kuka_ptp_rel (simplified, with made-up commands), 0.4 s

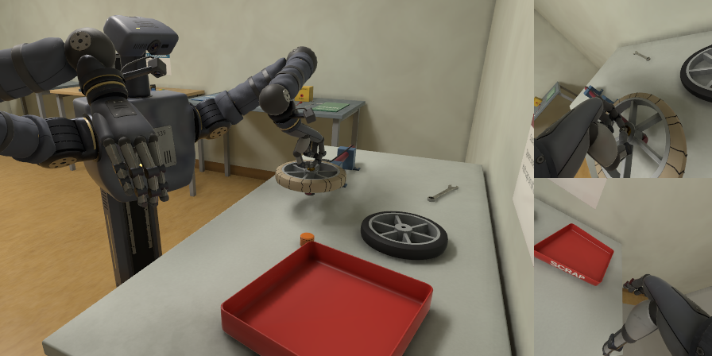R joints 126 51 -96 106 87 -84 56, 530 -209 222, 0 0 -100, 100 0 0, 96, tips 15 -12 123, 21 106 124, 4 106 125, -13 107 122, -28 104 102. L joints 135 43 -125 119 97 -109 147, 437 291 114, 1 4 -100, -7 -100 -4, 2, tips 17 -34 106, 18 -57 108, 6 -45 63, -10 -42 56, -22 -42 51. Torso joints 500. Base. Camera 1069 -427 434, -70 62 -35, 67 75 0

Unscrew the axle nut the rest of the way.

R: PTP_REL {A1 0.07, A2 -0.04, A3 0.04, A4 -0.10, A5 0.08, A6 -0.07, A7 -0.06}
L: PTP_REL {A1 0.95, A2 -6.68, A3 -6.69, A4 -10.55, A5 14.79, A6 -0.61, A7 15.54}
L: GRIP(0.0)
L: SET_thumb({thumb_x -0.6, thumb_y 2.5, thumb_z 1.4})
L: SET_index({index_x -1.0, index_y -3.0, index_z 0.8})
L: SET_ring({ring_x 0.4, ring_y -1.1, ring_z -1.2})
SET_torso({t1 -0.8})
